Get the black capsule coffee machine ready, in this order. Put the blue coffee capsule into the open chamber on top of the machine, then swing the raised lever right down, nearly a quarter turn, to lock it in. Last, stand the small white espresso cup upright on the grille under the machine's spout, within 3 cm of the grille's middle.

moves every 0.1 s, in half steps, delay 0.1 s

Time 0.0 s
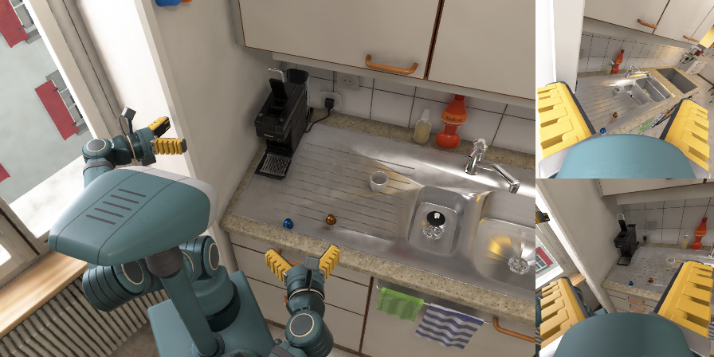C551 R498724373498519598600501502087e443729263 L424724462588514546548480415087e405720358

hold
L501502498502502501500
L501504494502506501497
L503508486505514503500
L506512479509524504496
L509514473513530506500
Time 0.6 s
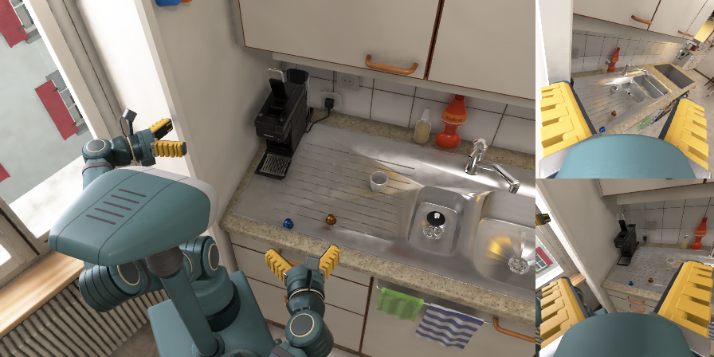C551 R498724373498519598600501502087e443729263 L425725460591514540542483411082e403720358

L513518470514534507497
L515520470514534507500
L520522470514534507497
L523522471517534506500
L528522471517534506496
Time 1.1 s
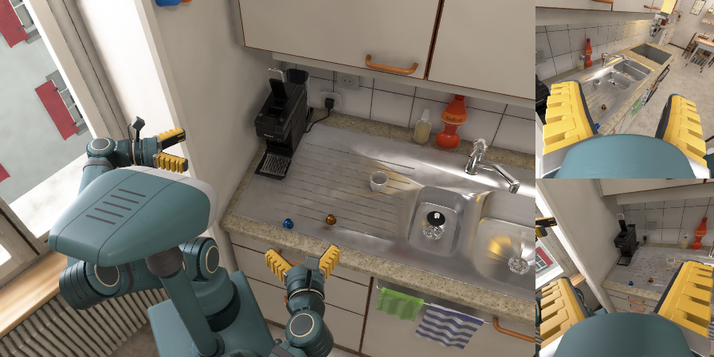C551 R498724373498519598600501502087e443729263 L429730451598517511511499401076e389724362

L532524471517534506500
L538526470520534505497
L541526471520534505500
L545528473520532505496
L549530473521530504500
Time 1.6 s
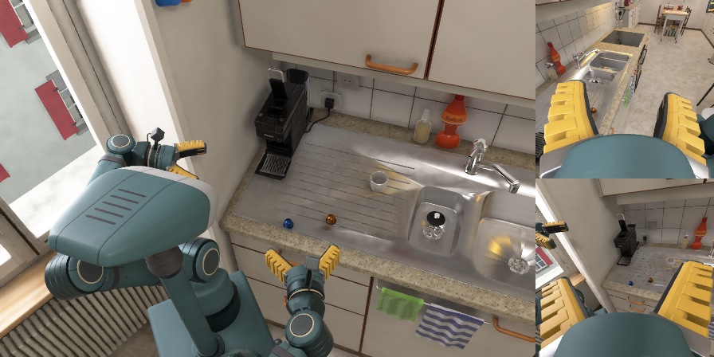C551 R498724373498519598600501502087e443729263 L440737444596522484480516403068e380725368

L556532472521532502496
L563534473524532501500
L565534477524530501497
L574536477524528501500
L581538478525528499496
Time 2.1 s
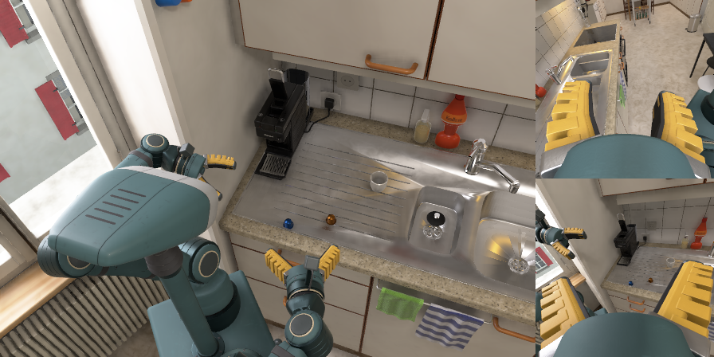C551 R498724373498519598600501502087e443729263 L457746437588530463454535419063e375722380

L587540479526528497500
L593542480526528497497
L596542483524526496500
L600542483525524495500
L597540486525520495500
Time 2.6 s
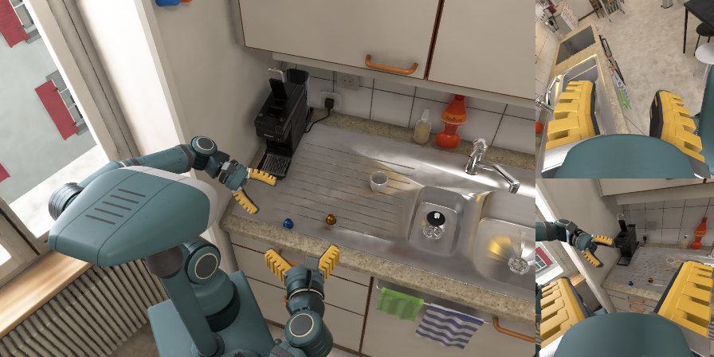C551 R498724373498519598600501502087e443729263 L479756432579537450438552441059e378714400

L589536488523516494497
L572528491516512495500
L549520496511508496500
L527510500506504496500
hold
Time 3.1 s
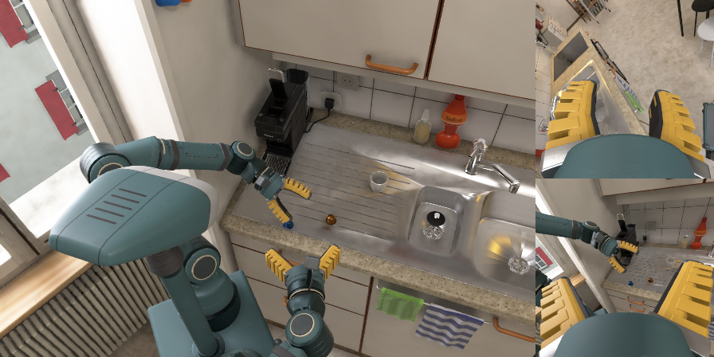C551 R498724373498519598600501502087e443729263 L498764429573542446434563459057e393707422

hold
hold
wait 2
L501502503499500502500
L504506506495498502500
L506510514489496504500
